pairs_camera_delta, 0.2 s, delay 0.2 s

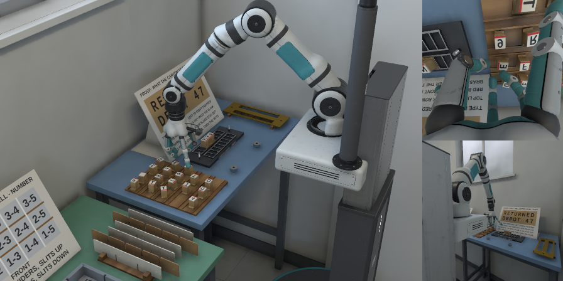R -114 44 2147, 6 86 51, -100 5 3, 26, tips 0 -21 145, 108 -35 134, 13 17 145, -12 17 145, -109 -36 132. Base. Camera 1220, -1 -86 -51

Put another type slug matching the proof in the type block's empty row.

position x=-55 y=+45 z=-73 rotation rx=-0.2 ry=-4.0 rz=-0.6 grip=+5 thumb thumb_x=+0 thumb_y=-3 thumb_z=+2 index index_x=+3 index_y=-1 index_z=-3 middle middle_x=+2 middle_y=+2 middle_z=+2 ring ring_x=-1 ring_y=+1 ring_z=+2 little little_x=-3 little_y=-1 little_z=-3 | base forward=+0 left=+0 turn_left=+0.0
